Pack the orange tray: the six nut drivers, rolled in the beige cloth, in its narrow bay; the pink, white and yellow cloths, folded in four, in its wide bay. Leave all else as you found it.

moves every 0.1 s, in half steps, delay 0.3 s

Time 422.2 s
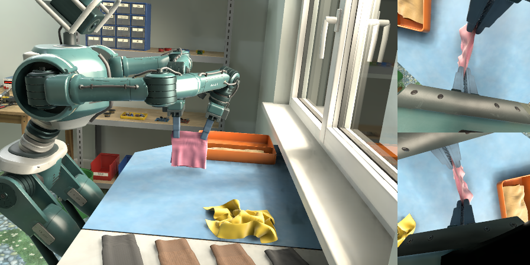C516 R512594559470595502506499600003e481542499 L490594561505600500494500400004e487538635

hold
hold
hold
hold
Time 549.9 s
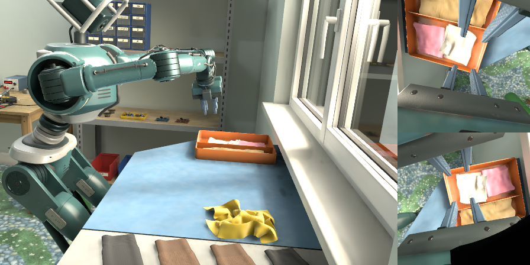C516 R519587624518592535598483493030e481531535 L521587643517598491402517506030e459541701

B501479501
B501475501
L500500500 B501472501
B500469501
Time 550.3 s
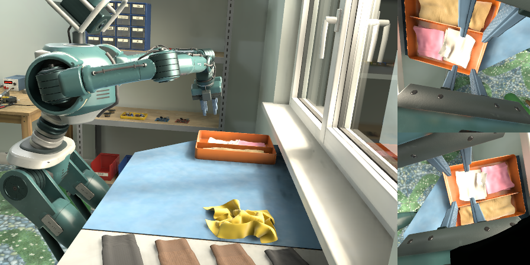C516 R519587620518592535598483493030e480531531 L520587639517598491402517506030e459541697

B500466501
B501465501
B501465501
B501465501
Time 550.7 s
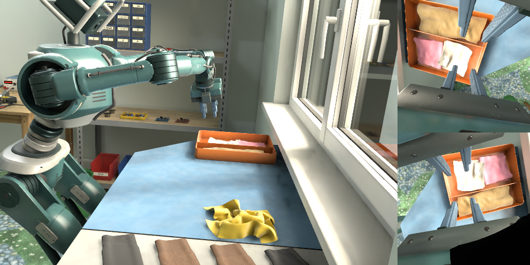C516 R518587608518592535598483494030e480531519 L520587628517598491402517506030e458541685

B501466501
B501467501
B500470501
B500474501
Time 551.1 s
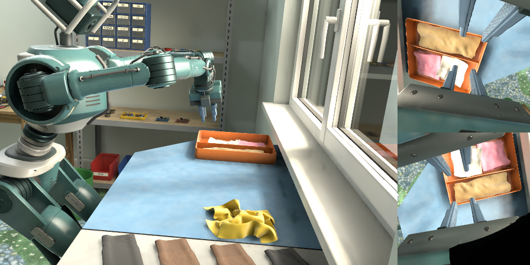C516 R517587594518592535598483494030e479531503 L519587614517598491402517506030e457541669

B500478501
B501483501
B501487500
B500492500
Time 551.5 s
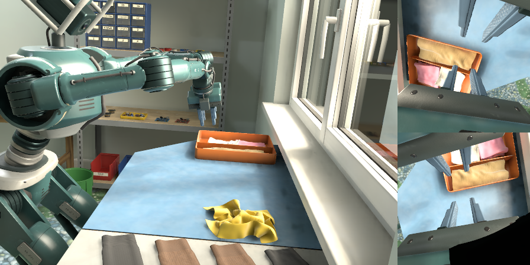C516 R516587579518592535598483494030e479531490 L518587599517598491402517505030e456541656

hold
hold
hold
hold
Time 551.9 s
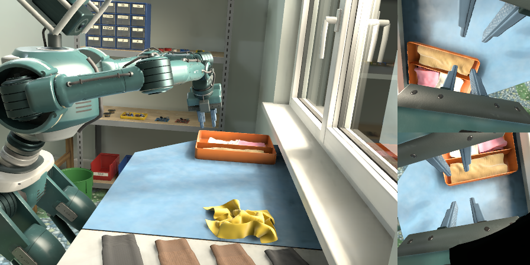C516 R516587573518592535598483494030e479531484 L517587593517598492402517505030e455541650

hold
hold
R505500471495490496500 L496498491498494501500
R511498439488482491500 L493498480498486501500
R514496426487478490500 L491498472498482501500
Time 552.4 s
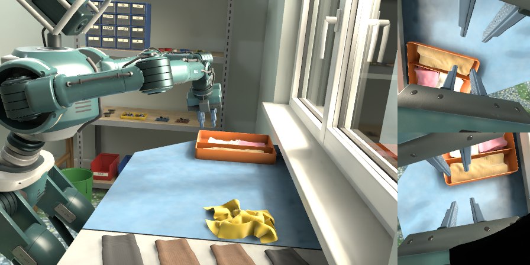C516 R516587574518592535598483494030e478531484 L517587593517598491402517505030e455541650

R515498428487476492503 L490498470497482502500
R518500431487476492500e499490456 L490498470497482502500
R518500431486476491500 L492498466496480501500
R516498432487476492500 L492498463496478501500
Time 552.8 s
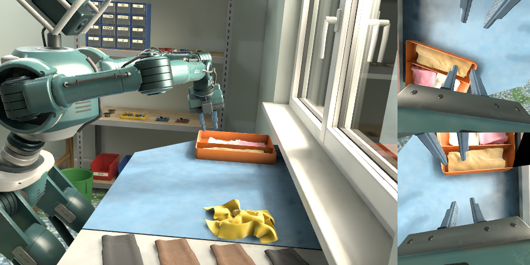C516 R518587563519593531597478507030e479530476 L516587590517598492401517496030e457541649

R519500433485476494500 L494500462497478502503
R523502432485472494500 L495502451497476502500
R526504432488470494500 L496504442496474501500
R528504431488470494500e493500465 L495506434496472501500e539488463
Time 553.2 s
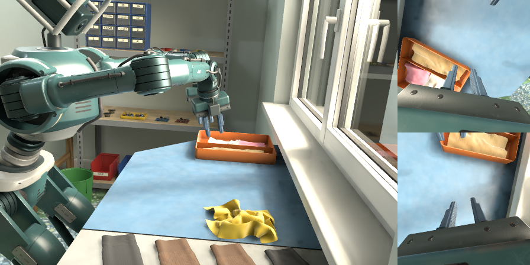C516 R521586548519595525593474527033e478529466 L514586582517598492403515481030e460540646

R531506431485470494500 L495508428496468501500
R532506430485468494500 L495508424497466500500
R532508430486468495500 L495508421497466500500
R533508432486468495500 L495508418496466501500
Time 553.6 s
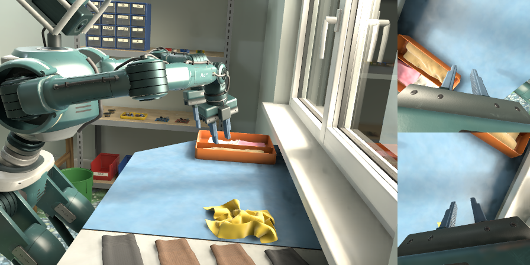C516 R526587534518596520585474547033e477530457 L513587572517598492408513464033e467538639

R533508435486468495500 L494510416496466501500
R532510440488468497500e498504487 L495510418496466501500e537492427
R530508444488468497500e498502491 L495510421496464498500
R527508449488468497500e501506494 L495510424496466498500
